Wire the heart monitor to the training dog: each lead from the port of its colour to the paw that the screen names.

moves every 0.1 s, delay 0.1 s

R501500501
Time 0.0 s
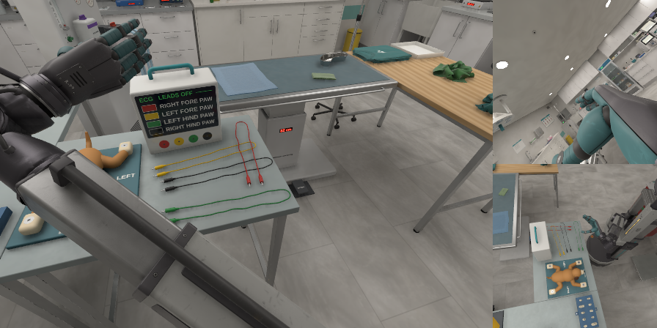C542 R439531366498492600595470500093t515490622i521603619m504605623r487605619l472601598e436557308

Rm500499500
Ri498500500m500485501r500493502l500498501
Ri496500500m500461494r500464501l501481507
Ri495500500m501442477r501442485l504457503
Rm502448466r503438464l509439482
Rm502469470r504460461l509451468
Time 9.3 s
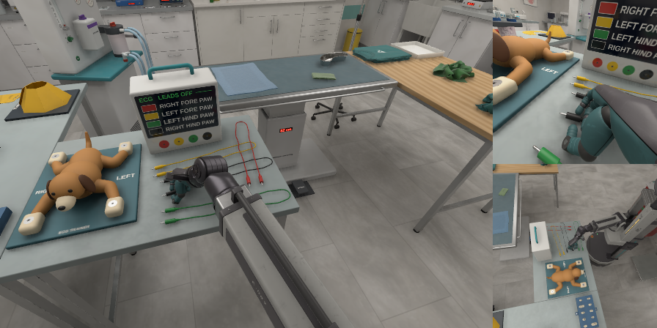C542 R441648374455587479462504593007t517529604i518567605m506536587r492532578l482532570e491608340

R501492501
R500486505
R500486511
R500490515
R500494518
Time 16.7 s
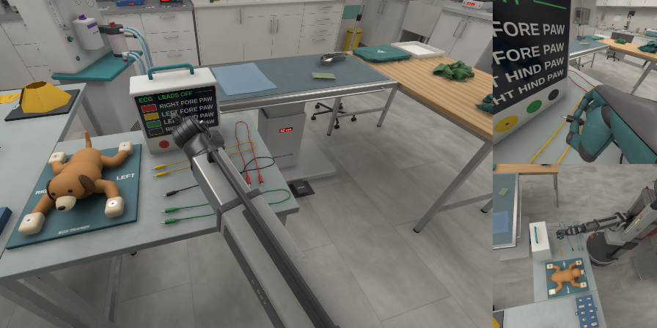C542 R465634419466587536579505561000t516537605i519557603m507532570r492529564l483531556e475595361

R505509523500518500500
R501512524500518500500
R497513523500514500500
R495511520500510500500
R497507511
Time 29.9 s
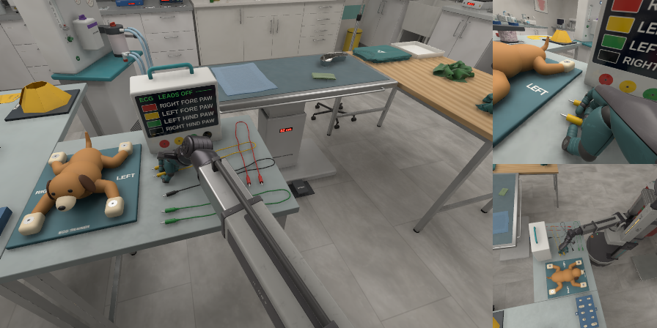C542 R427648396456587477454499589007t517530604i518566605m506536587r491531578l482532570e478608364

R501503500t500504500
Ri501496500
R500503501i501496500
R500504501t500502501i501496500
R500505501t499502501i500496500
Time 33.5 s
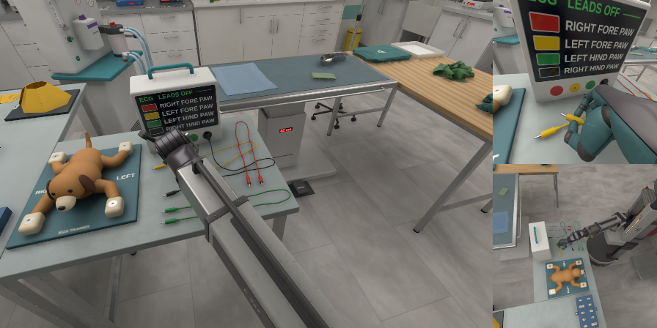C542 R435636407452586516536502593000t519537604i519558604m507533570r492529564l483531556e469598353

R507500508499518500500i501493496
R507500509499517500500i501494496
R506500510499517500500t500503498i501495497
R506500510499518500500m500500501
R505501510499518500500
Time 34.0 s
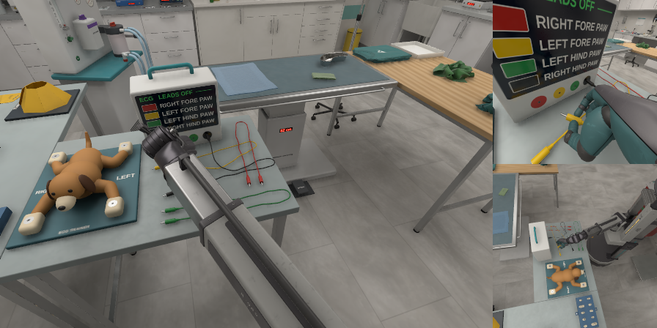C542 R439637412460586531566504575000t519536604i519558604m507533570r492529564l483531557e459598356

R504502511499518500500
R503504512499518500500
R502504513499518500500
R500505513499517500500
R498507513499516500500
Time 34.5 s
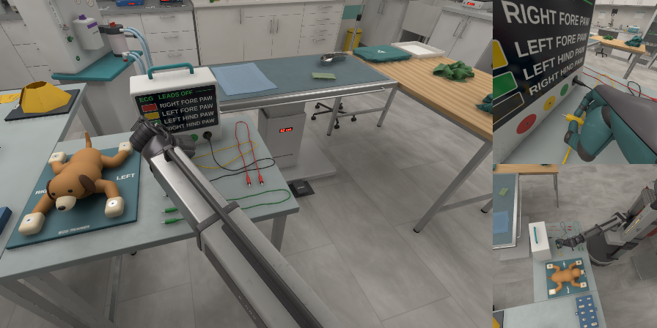C542 R441638418471587540585505552000t519536604i519558604m507533571r492529564l483531557e451598362

R496508513499513500500
R496507512500509500500
R498504508500505500500
hold
hold
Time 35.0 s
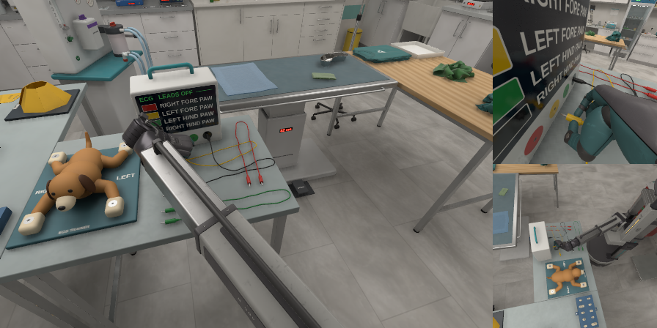C542 R439641423478587544593505536000t519536604i519558604m507533571r492529564l483531557e442600370

R501500500
hold
R501498502499499499500
R501497503t501503498i501496498m500500501r499500500l501500502
R501496504
R501497504
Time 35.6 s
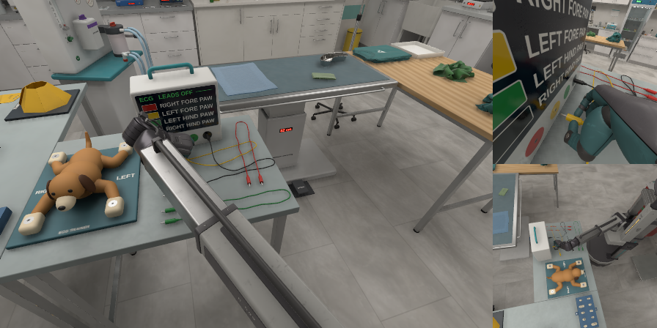C542 R439641424479588543593505537000t519536604i519558604m507533571r492529565l483531557e442600371

R500498505499499499500t500502498m500500501l500500502
R500499505
R500499504m500500501
R500499503
hold
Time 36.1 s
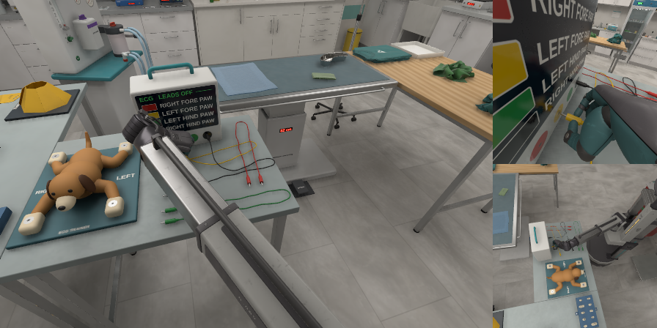C542 R439640426479588542593504538000t519536604i519558604m507532572r492529565l482531558e442599373

R500500502
R500500503
hold
R501500502
R500500502
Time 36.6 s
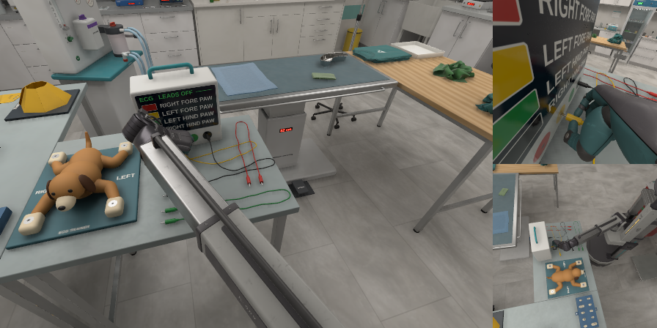C542 R438640427479588542593504538000t519536604i519558604m507532572r492529565l482531558e441599374

R500500503
R500499503
Rt501503498i501495497r500500499
R500500503i501494497
Rt501504497i501493496m500500499r500500498l501500500
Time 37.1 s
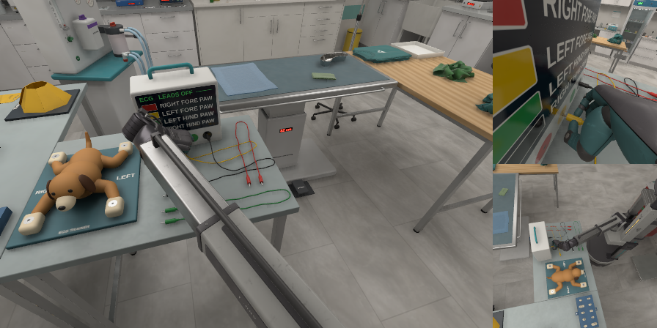C542 R438640427479588542593504537000t519536603i519558604m507532572r492529565l482531558e441599375

R501500500t501506497i501492496m500500498
Rl501500499
Rr500500498
hold
hold
hold
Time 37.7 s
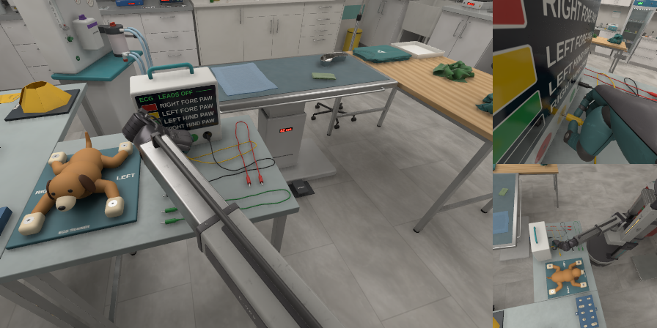C542 R438640427479588542593504538000t519536604i519558604m507532570r492529564l483531557e441599374

Rt501506496
R501500502t501510494i502490494l501500501
Rt501511493i502489493
Rt502512492i503488492
Rt502515490i502485489l501500500
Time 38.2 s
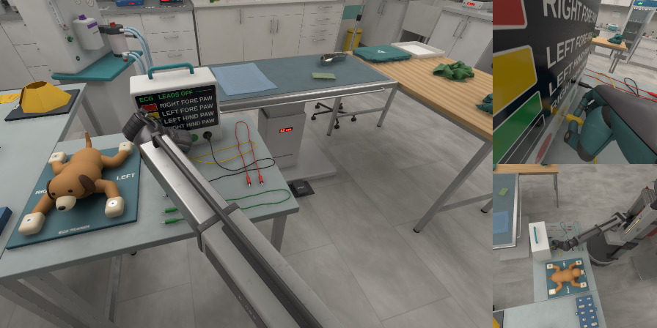C542 R438640427479588542593504537000t519537604i522557603m507532570r492529564l483531557e441599375

R500500503t502518488i501484488
R500500503t503520486i504482487
R500500503t503522483i504481485
R499500505t504524480i505480483
R499500507i505480484m500500499
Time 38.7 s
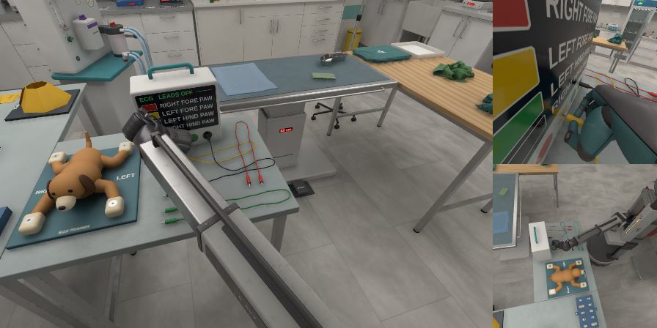C542 R438640428479588542593504538000t519537604i519556602m507532570r492529564l483531557e441599375

R499500508t504524480
R498500509
R498500511
R497501513t503523481i505479482
hold
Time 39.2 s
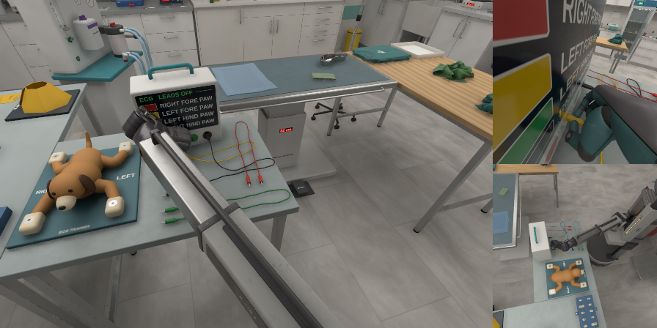C542 R437640431479588542593504537000t517538604i519557603m507532570r492529564l483531557e439599378

hold
R500501503
R501501499
R501501499
hold
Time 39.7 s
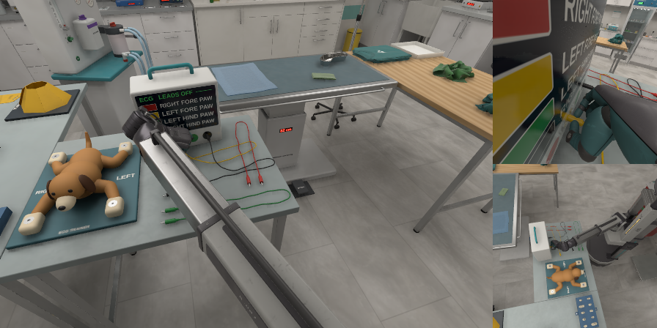C542 R437640430479588543593504537000t517538604i519557603m507532570r492529564l483531557e440599377

Rt504521483i505480484
Rt504523480i505479481
Rt503519487i504483487
Rt501507496i502494496
Rt500499500i500501500r501500500l501500500
Rr500500499l501500500
Ri499501500r499500500l499500500
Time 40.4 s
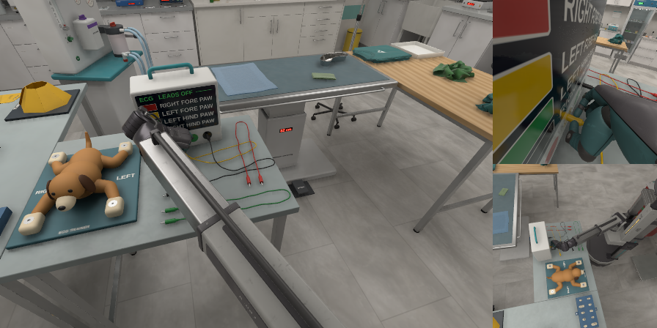C542 R437640430479588542593504537000t517537605i520558603m507532570r493529564l483531556e440599377

Rt500499499r499500500l499500500
Rt500497500i499502501
Rt500492500i499507502m500501505r500500503l501500502
Rt500491501i498510502m499501510l501500508
Rt501495500m499502512r500501509
Rt500500499i499502500m499502511l500501509
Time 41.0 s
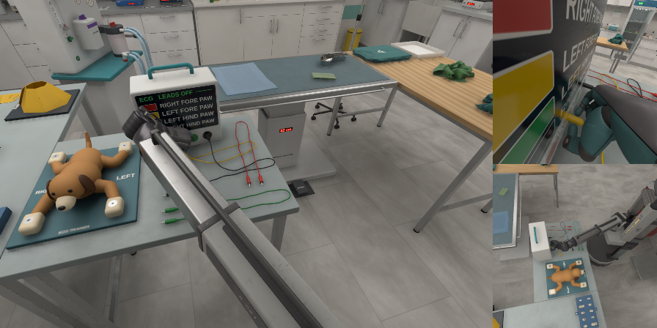C542 R437640430479588542593504538005t517529605i518565605m507533574r492529566l482530559e440599377

Ri500499500m500501503l500501505
R502498500t500501499m500501503r499501503
R503493497m500501503r499501503l500501502
R504487494l500501502
R507480491500499501500m500501503r500501503l500501502
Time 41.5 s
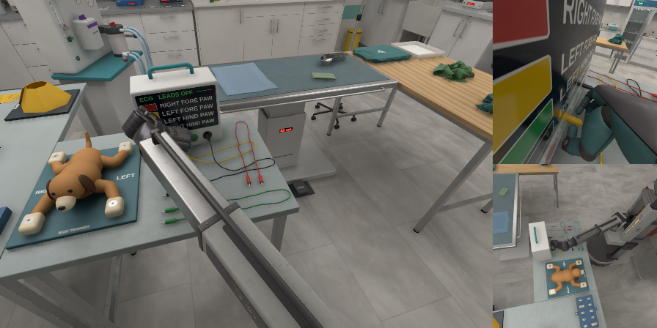C542 R438639430479588542593504538007t517529604i518567605m506535584r491530575l482531567e440598377

R512476489500497501500l500501502
R526477491500493501500m500501501l500501502
R540482495500489501500l500500502
R549490500500486501500
R552499504500484502500
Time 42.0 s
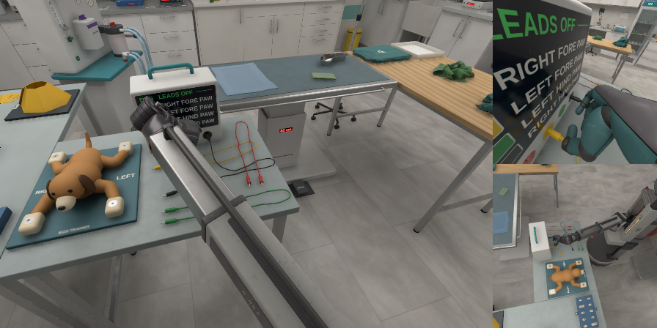C542 R448628425474588540588505546007t518529604i518567605m507536587r491531578l482532570e454589371

R552504507501483502500
R553506508501484502500
R552507509501485501500
R551507509500486501500
R544506507500490501500
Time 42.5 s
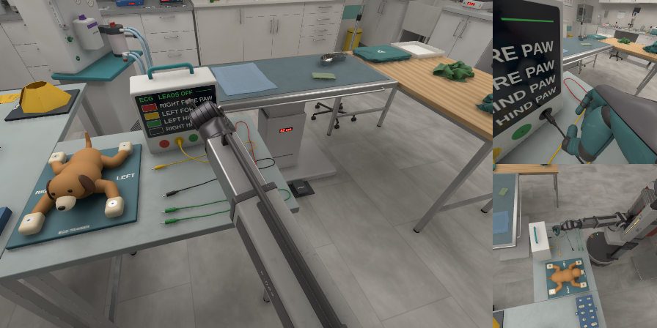C542 R474630428460587531571508570008t518529604i518567605m506536587r491531578l482532570e488591369

R536505506500494501500
R521503504500497500500
R508502502500499500500
hold
R500500500
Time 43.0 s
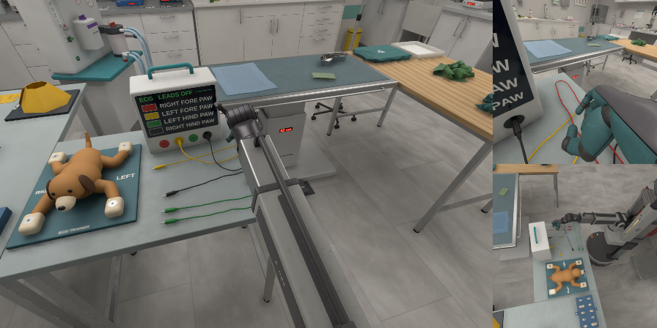C542 R489632430456586526562509578008t518529604i518567605m506536587r491531578l482532570e504593371

hold
hold
hold
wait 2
B500498502
B501493509
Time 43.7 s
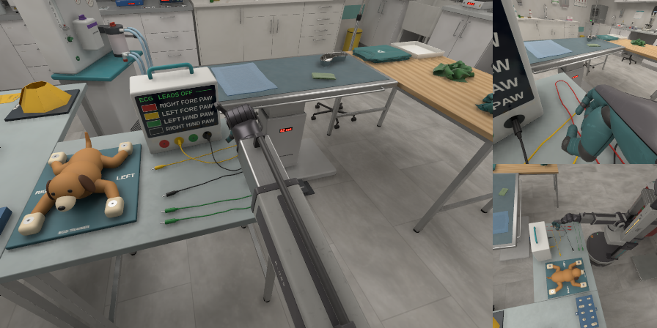C542 R488632430456586526562508578008t518529604i518567605m506536587r491531578l482532570e504593371

B503484518
B505476528
B507468538
B509461547
B511453555
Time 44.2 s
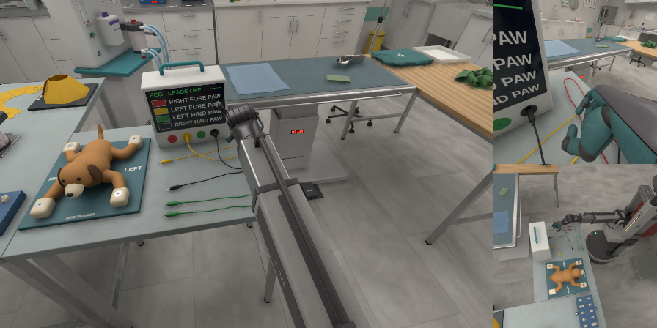C542 R486632429455586524559508580008t518529604i518567605m506536587r491531578l482532570e504594370

R501500501 B513448561
B515443568
B516438574
B517434578
B517432581
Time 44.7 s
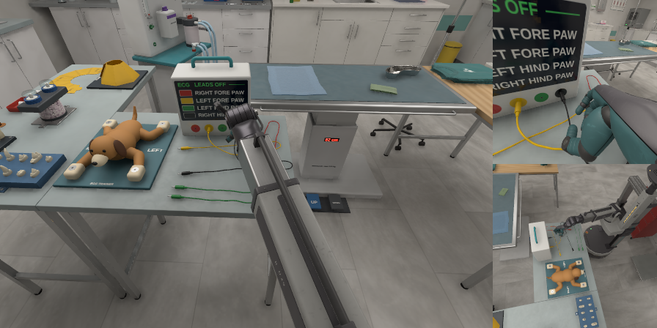C542 R483632427455586523558508581008t518529604i518567605m506536587r491531578l482532570e502593369

B518431582
B518430583
B518431582
B518433580
B517436576
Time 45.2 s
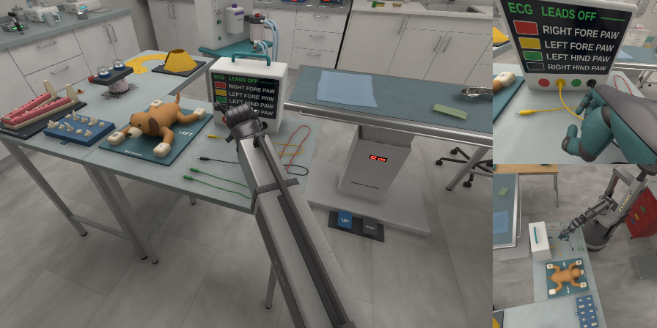C543 R485630428455586524558508581008t518529604i518567605m506536587r491531578l482532570e503591370

B515439573
B514444568
B512449560
B511455553
B509462545
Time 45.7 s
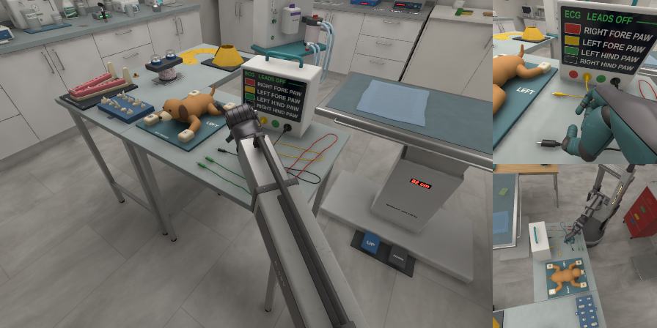C543 R486634427456586525561508579008t518529604i518567605m506536587r491531578l482532570e503595368

B507470536
B504478527
B503486517
hold
hold
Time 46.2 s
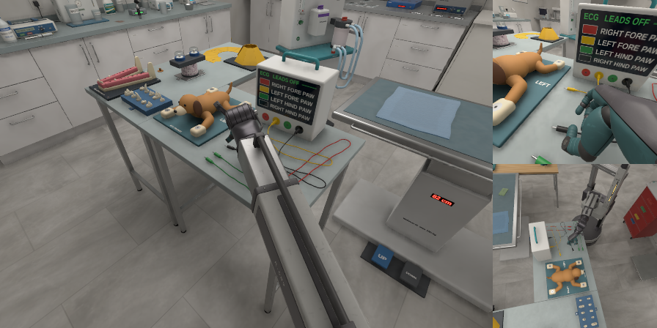C542 R488633428456586526563509578008t518529604i518567605m506536587r491531578l482532570e503594369

hold
hold
hold
R510499511500499500500
R519498523501498499500
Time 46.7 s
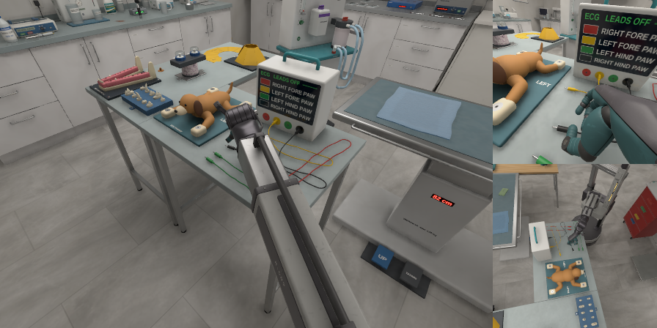C542 R490633429456586526562508578008t518529604i518567605m506536587r491531578l482532570e505594370

R527497533501496499500
R531497538501494499500
R533498542501494499500
R531502543502494498500
R521513537502495499500
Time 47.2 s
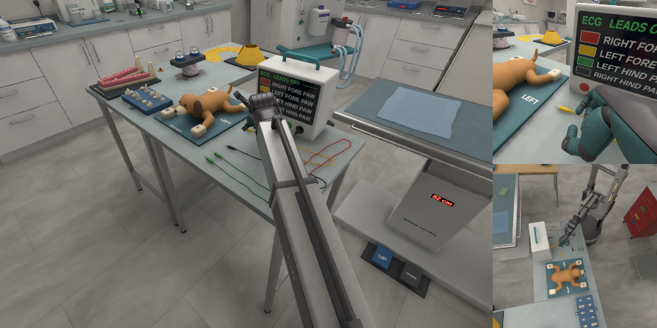C542 R505632449456587523554505584008t518529604i518567605m506536587r491531578l482532570e519593389

R508524529502496499500
R498526519501497499500
R494521509
R495512503
R498504501501500500500
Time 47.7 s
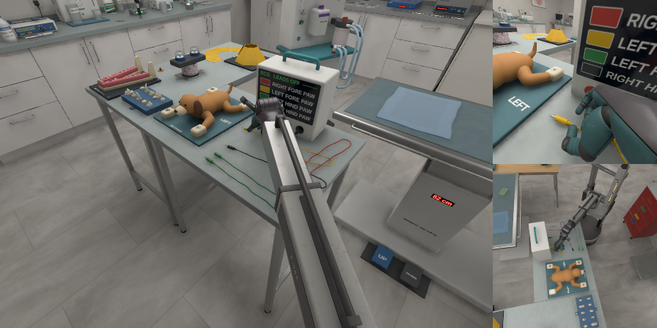C543 R505643458456587522550504586008t518529604i518567605m506536587r491531578l482532570e521602397

hold
hold
R498503504
R494507508500499500500
R492508509
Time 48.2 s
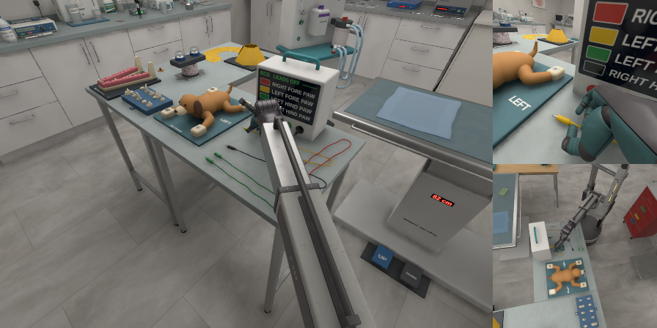C542 R504644460456587522550503587008t518529604i518567605m506536587r491531578l482532570e519604399

R492507508
R493506506
R495506504
R498506502
R500506501
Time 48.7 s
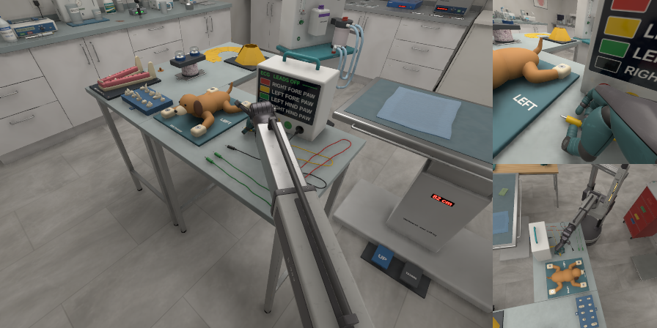C543 R500648462456587522550503587008t518529604i518567605m506536587r491531578l482532570e516607401

R501505500
R501504500
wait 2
Rt500501500i500498500
Rt500505500i501495499
hold
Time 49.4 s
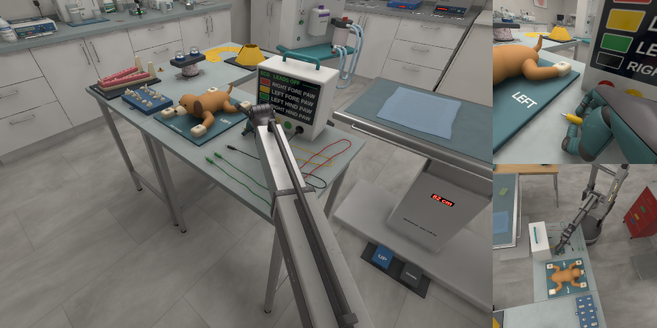C542 R500649462456587522550503587005t518530604i518565605m506536587r491531578l482532570e516608401

Ri501495499
Rt500502500i500496499
Ri500496499
Rt500502500i500496499
R501501500t500503500i501496500
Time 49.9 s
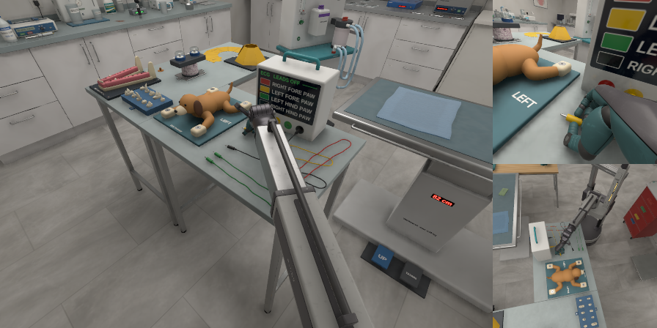C542 R500650462456587522550503587000t517534604i519559603m506536587r491531578l482532570e516608401

R501503500t500501499i500499500r500500499
R501505501t501504497i501497498m500499497r500499496l501500498
R501506501t501508496i502492495m500498496l502499496
Rt501510496i502490495m500498496r500499496
Rt500509496i501491495m500498496r500499496l502499496
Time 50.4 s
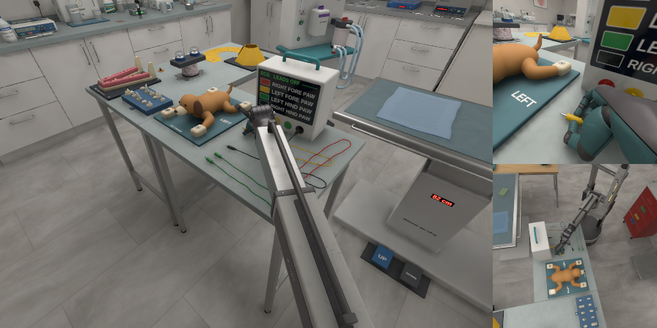C542 R501650463456587522550503587000t519536603i521557603m507534583r492531575l483531567e517609402

R500505501i500491495m500498496r500499496l502499496
R500506501m500499496r500499496l501499496
Rm500499496r500499496l501499496
Rm500499496r500499496
Rm500499496r500499496l501500498
Rm500499496r500499496l500501498
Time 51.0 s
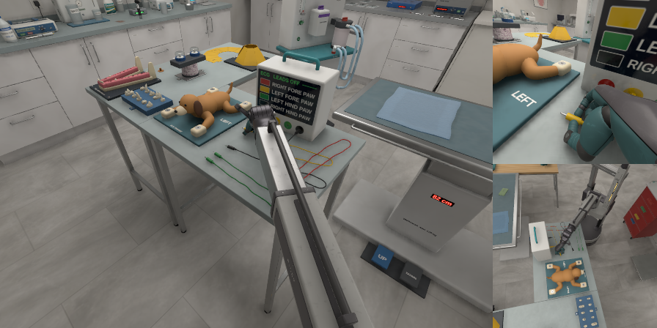C542 R503648463456587522549503587000t519537603i519557603m507532576r492529569l484530560e519607402

Rm500499496r500499496
hold
Rm500500497r500500497l500501499
hold
R500505501
R500500501m500501498r500501497
R500494501
R500484501500499499500
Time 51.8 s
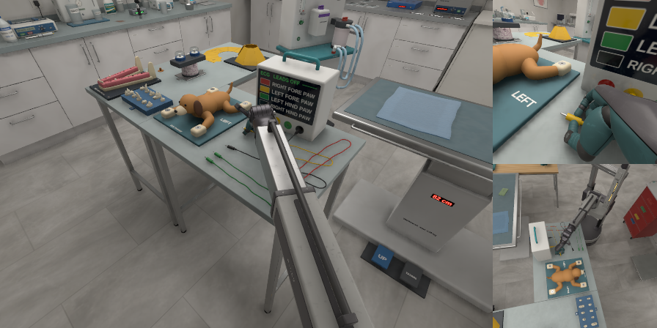C542 R500650463456587522550503587000t519537604i519557603m507532570r492529565l483531557e516609402

R499476500500498497500
R495472499500495491500
R490473499500492486500
R486477498501491484500
R483482497501491484500
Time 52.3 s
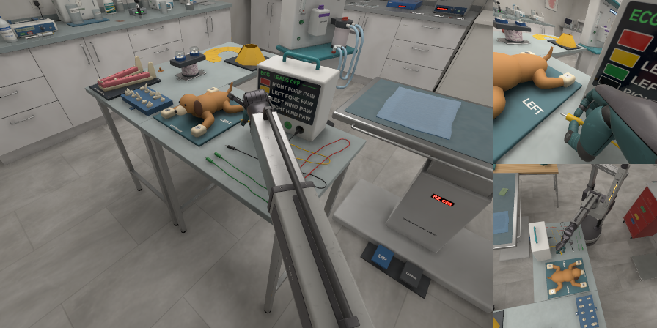C542 R498637462468593519542496591000t519537604i519557603m507532570r492529564l483531557e512598402

R482485497501491484500
R481488497500491483500
R481490497500491484500
R482491497501491484500
R483492497501491484500
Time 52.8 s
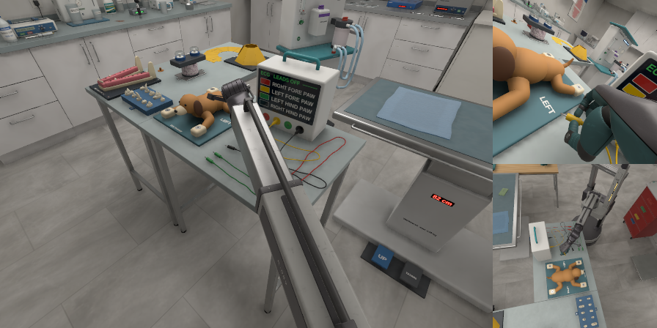C543 R489631460494598517523485596000t519537604i519557603m507532570r492529564l483531557e498590401

R483492497501491484500
R482493497500491484500
R482493497500491484500
R483494497501491484500
R483494497501491483500
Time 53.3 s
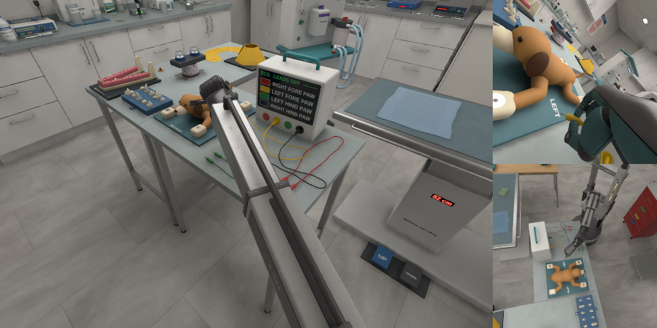C542 R480627458520596519501480598000t519537604i519557603m507532570r492529564l483531557e485588399

R483494497500491483500
R482494497500491484500
R482495497501491484500
R482495497501490484500
R482495497500491484500
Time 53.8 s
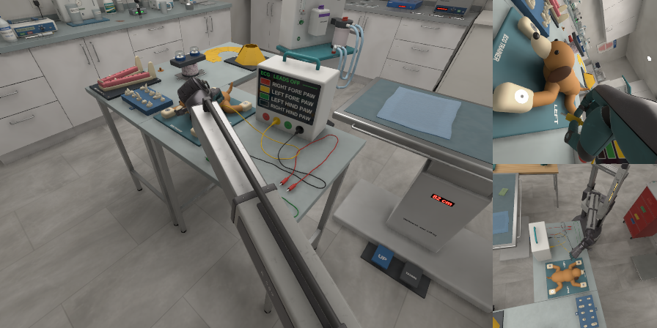C542 R470623457547584527476482595000t519537604i519557603m507532570r492529564l483531557e469588396

R481495496500491484500
R480495496501491484500
R480496496501491484500t501509494
R479497496501491484500
R478500496500491484500
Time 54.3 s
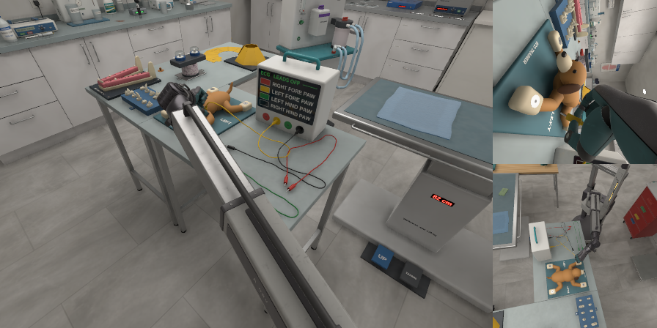C542 R460620455564567537456492590000t519537604i519557603m507532570r492529564l483531557e456590392

R480507497500491484500
R484515498501491484500
R491520498501493488500
R497520499500495492500
R501514501500497496500
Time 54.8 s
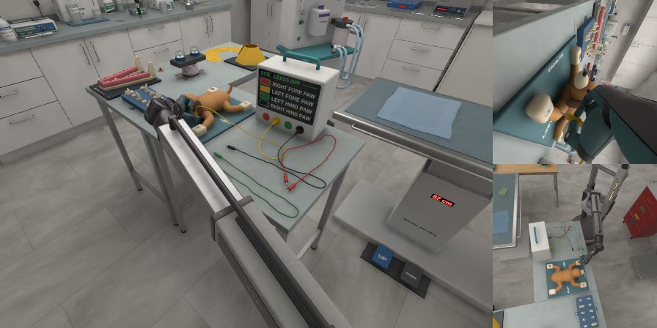C542 R453627454573550547444503583000t519537604i519557603m507532570r492529564l483531557e448600388

R501505501
hold
hold
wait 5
R501500500499500499500
R502501499498500497500
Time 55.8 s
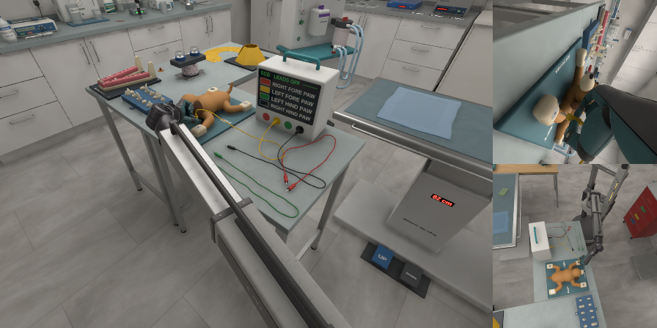C542 R453628454573549548443504582000t519537604i519557603m507532570r492529564l483531557e448602388

R502502499498500496500
R502504499498500497500
R501504500498501498500
R501503500
hold
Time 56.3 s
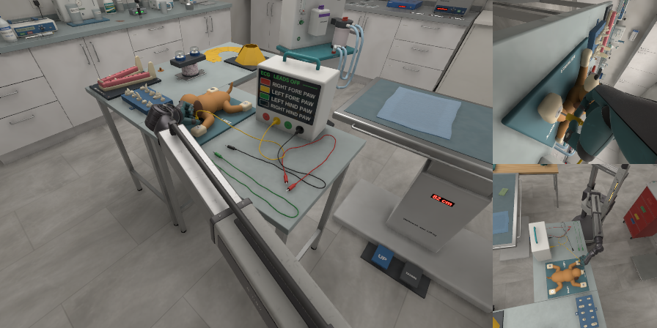C542 R453630453575546546444509582000t519537604i519557603m507532570r492529564l483531557e447602389

R501501500
R501502501
R501502501
R501501501
R501501500
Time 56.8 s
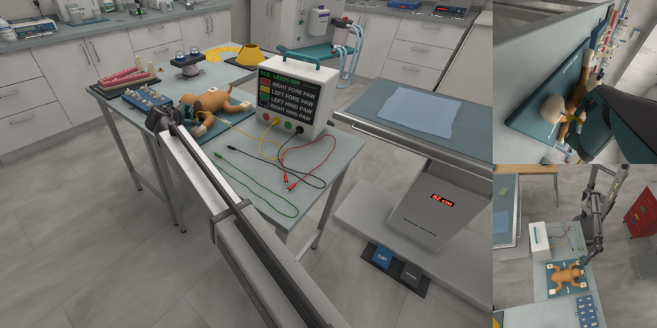C542 R453631453576546546444510582000t519537604i519557603m507532570r492529564l483531557e447603389

R501502500
R501502500
R501502501
R501502501
hold
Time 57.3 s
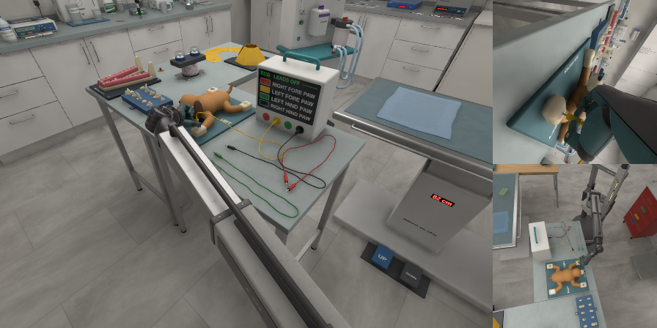C542 R453632453576546546444510582000t519537604i519557603m507532570r492529564l483531557e447604389

hold
R501500500
hold
hold
R501500501
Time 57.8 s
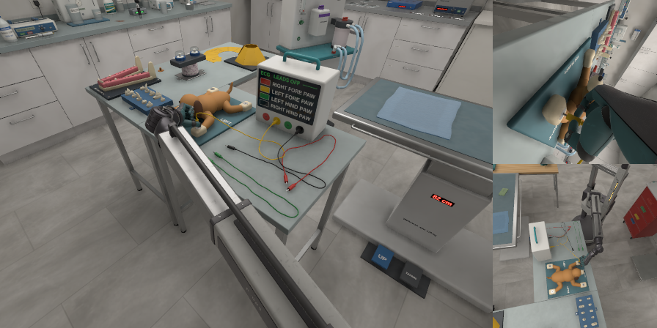C542 R453632453576546546444510582000t519537604i519558603m507532570r492529564l483531557e447604389

hold
hold
hold
Rt501512493i502489493m500500501
R501501500t502519487i504482487m500500502r499501499l501500502
Rt503524482i505478482
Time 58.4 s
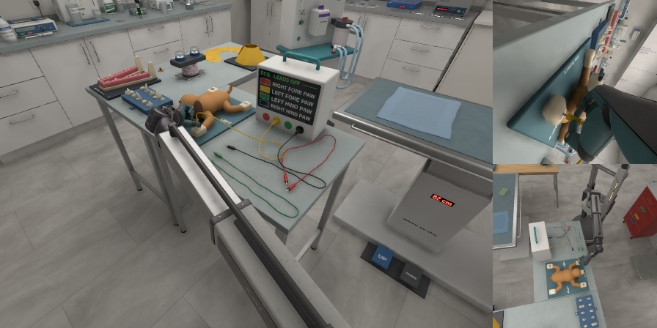C542 R453632453576546546444510582000t519537604i521557603m507532570r492529564l483531557e447604389

R501502500t504524481i504478481m500500501r500500499l501500501
R501502500t504525480m500500499
R501502501
R501503501t503526479i505479482
R501504500
